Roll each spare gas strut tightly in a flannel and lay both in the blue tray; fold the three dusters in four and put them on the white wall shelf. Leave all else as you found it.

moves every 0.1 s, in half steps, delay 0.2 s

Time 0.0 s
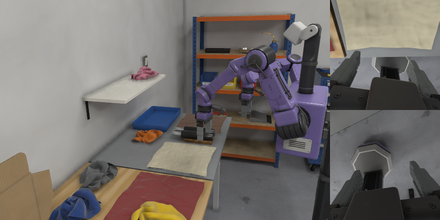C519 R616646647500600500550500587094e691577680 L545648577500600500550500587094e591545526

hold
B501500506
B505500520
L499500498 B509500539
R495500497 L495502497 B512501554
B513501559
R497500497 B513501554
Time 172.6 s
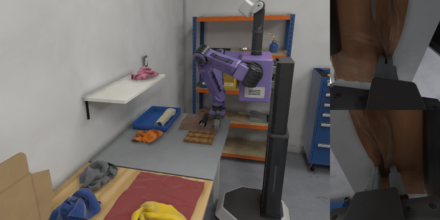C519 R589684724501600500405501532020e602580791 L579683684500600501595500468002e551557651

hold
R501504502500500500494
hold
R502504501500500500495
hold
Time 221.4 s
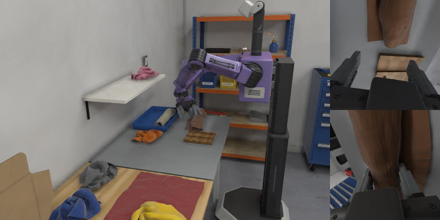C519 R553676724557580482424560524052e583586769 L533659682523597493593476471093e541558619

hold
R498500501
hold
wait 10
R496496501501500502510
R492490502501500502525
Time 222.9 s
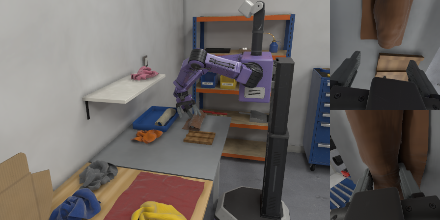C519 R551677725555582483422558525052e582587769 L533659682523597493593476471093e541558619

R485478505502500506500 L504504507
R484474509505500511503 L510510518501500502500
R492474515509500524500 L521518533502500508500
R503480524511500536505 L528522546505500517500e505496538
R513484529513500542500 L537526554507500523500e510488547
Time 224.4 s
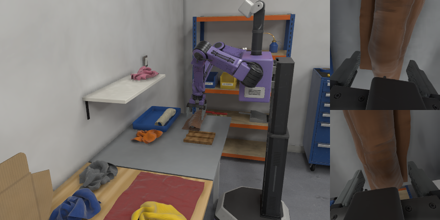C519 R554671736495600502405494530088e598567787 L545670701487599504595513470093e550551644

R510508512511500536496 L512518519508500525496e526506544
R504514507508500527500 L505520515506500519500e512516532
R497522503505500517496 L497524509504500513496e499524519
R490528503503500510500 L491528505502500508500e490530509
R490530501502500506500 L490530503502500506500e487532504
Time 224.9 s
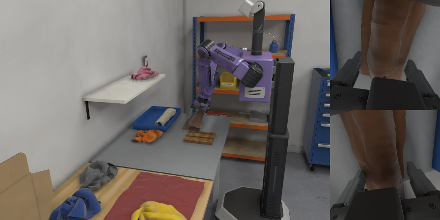C519 R556674738471595509409470529080e602568790 L547674705470595509591531471081e557550655

R492520502 L492520502
L496510501
hold
hold
hold
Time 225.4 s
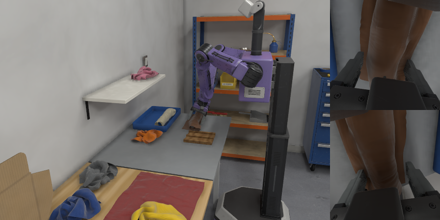C519 R554678738468594510410466529080e600571789 L545678706467594510590534472081e555555656

hold
hold
R498500501 L498500499
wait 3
R500500500501500502494 L500500500500500500494
hold
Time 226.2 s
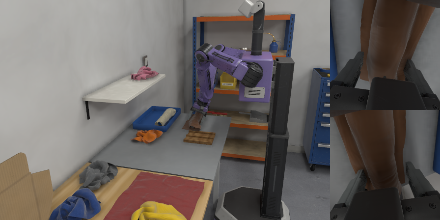C519 R554678738468594510410466529080e600571789 L545678705467594510590534472081e555556656

R500500500500500500494 L500500500500500500494
hold
R500500500500500500494 L500500500500500500494
hold
R500500500500500500494 L500500500500500500494
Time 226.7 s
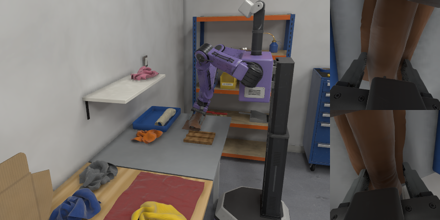C519 R554678738468594510410466529062e600571789 L545678705467594510590534472063e555556656

hold
R500500500500500500494 L500500500500500500494
hold
R499498498500500500494 L502500499500500500494
hold
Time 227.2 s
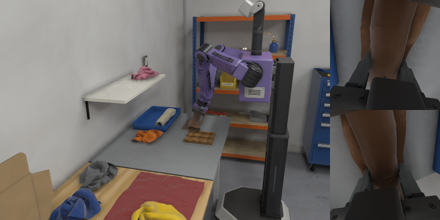C519 R554678738468594510410466529052e600571789 L545678706467594510590534472052e555556656

R498498499500500500494 L502500499500502500494
hold
L502500499500502500500
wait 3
R500500500494500487500 L502502499496502487500e475514474
R502502499491500471500 L502502499491502471500
R500504500488500460500 L504504499488502460500
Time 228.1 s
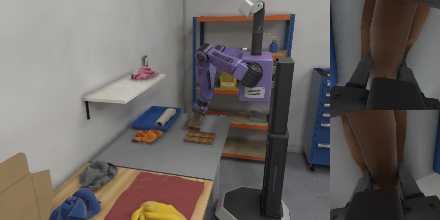C519 R554678738468594511410466528051e600571789 L545678706467594510590534473051e555556656

R499504498487502456500 L504504499487502456500
R501504498484502455500 L504504499486502454500
R502504499484502455500 L506504498485502452500
R502504499484502455500e485528492 L506504498485502452500
R502502499484502455500 L506504498485502452500
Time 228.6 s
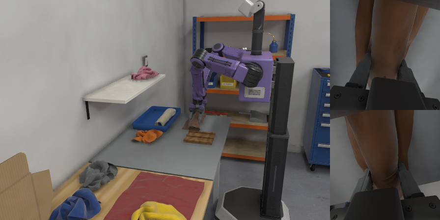C519 R555678738493600503405492530051e597568786 L545678705491600503595509471051e546563646

R502502499485502457500 L506504498486502454500
R502502499485502457500 L508502498488502453500
R502500499487502456500 L508502498486502454500
R502500499486502454500 L506500498486502454500e506572513
R502498499486502454500 L506498500485502452500
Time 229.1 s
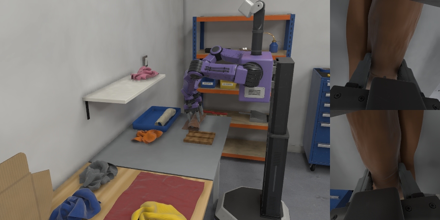C519 R555678738525597493408526529051e593574783 L545678705524597493593475472051e542577642

R502496499487502458500 L506496500489502455500
R500496500491502469500 L506496500492502467500
hold
hold
hold
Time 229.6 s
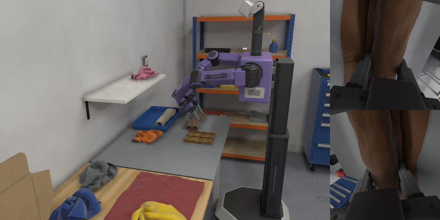C519 R555678738553583484421555525051e587582777 L545678705552584485580445475051e544590646

hold
hold
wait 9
L501496502499502498510
L497490503500502500522
L488482502502502506500
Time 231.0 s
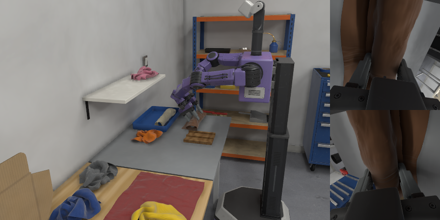C519 R556678738555582483422558524051e586583776 L546678705554582484579443476051e544592647

L482478503502500512505
L484474503505500524500
L496480499510500533504
L501486498512500538500
L503488497512500540504e490430467
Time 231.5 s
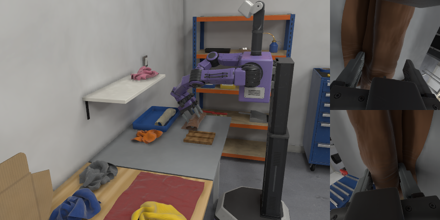C519 R555678738555582483422558524051e587583776 L544674706550585485582448474078e543587645

L502488499513500542500e496434478
L502488499513500542500
L504492499513500542500
L508498498513500542500
L508502498513500542500
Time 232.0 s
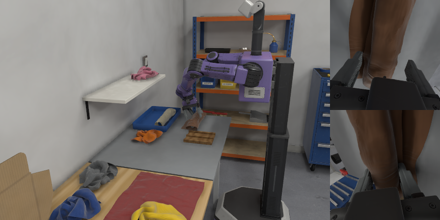C519 R555678738555582483422558525051e586583776 L544671706522597493593477471086e541572640

L508504498513500542497
L507504496513500542500e539438540
L509504495513500542500e548440548
L509504495513500542500e549452550
L507504496512502540494e544468547
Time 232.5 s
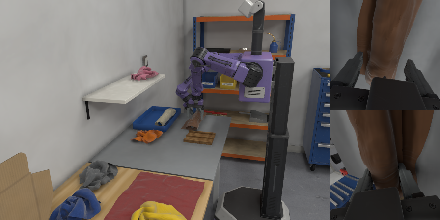C519 R555678738555582483422558525051e586583776 L545671705491600502595509471083e547558644

L504510499513502536500e526494536
L498516501510500533494e508518525
L494522502509500531500e492536515
L493522504509500529497e486544510
L491522505508500520500e485544505
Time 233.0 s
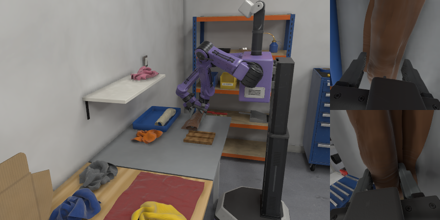C519 R556678738555582483422557525051e586583776 L546673705464593511588538472071e554553653

L491522505e482540497
hold
hold
L498502501
hold
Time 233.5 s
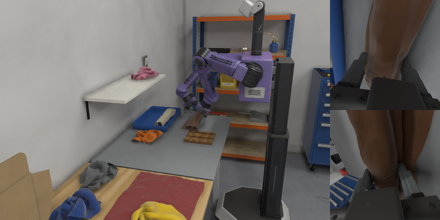C519 R555678738555582483422557525051e587583776 L545678705452586515583550474068e551561654

hold
L499500498500500500494
hold
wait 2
L500500500500500500494
hold
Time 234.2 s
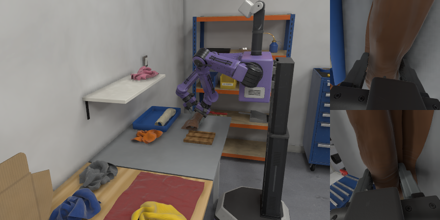C519 R555678738555582483422557525051e587583776 L545678705452586515583550474062e551562654

L498500501500500500494
hold
L500500500500500500494
hold
L500500500500500500494
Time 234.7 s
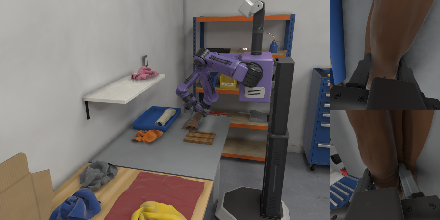C519 R555678738555582483422557525051e587583776 L544678705452586515583550474051e551562654

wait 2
R498494501500500500510
R496488501500500500521
R490482503502500506500
R487476504503500511505 L500500500497500497500
R487474504507500523500 L500500500493500485500
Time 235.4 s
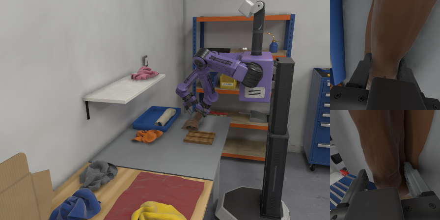C519 R555677738554582483422557525072e587582776 L544678705452586515583550475051e551562654

R492478502512500534505e529458533 L500500500491500471500
R496482501514500540500 L502500501488502460500
R500484500513500544500 L502500501488502453500e468516451
R502488499513500544500 L504500501487502452500
R506494498513500544500 L504500501487502452500
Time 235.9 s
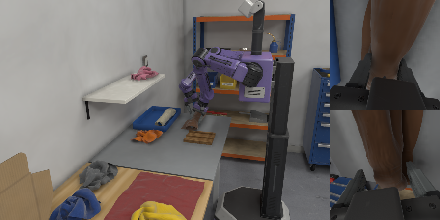C519 R553672739537592489412538528082e591575781 L544678705467594510590535472051e549561650

R507498496513500544500 L504500499486502454500
R507500496513500544500 L502500499486502454500
R507500496513500544500e522470512 L502500499485502452500e479566471
R508502498513498544497 L502500499485502452500
R506504498513498544500 L504500499485500452500
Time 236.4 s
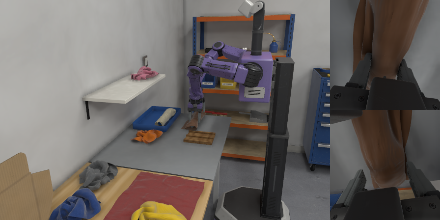C519 R554671739505600499405505531082e598566786 L544678705500600500596500470051e542569641

R504508499513498544496 L504500501486500454500
R502512499513500544500 L504500501488500453500
R499518498513500544495 L504500501488500453500
R496520499513500544500 L502500499487502452500
R493518498511500543500 L502500499487502456500
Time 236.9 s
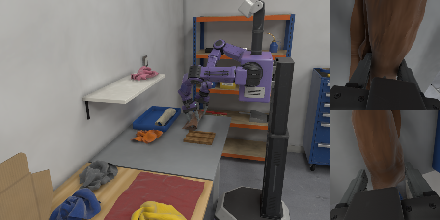C519 R555673738474596509408472529070e600562787 L545678705533594490590465472051e541582640

R494512500507500531500 L502500499491502469500
L504500499495500483500
L504500499
hold
hold
